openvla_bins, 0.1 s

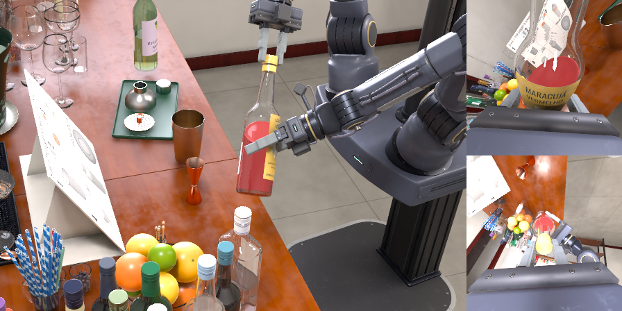R 84 -217 1732, -12 99 -10, 91 15 38, 31. L 50 -8 1712, -90 40 19, 26 13 96, 78. Base. Camera 1294, 6 -78 -62

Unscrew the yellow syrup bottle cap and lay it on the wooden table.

128 128 128 133 87 132 0 128 128 128 128 134 127 159 128 128 128
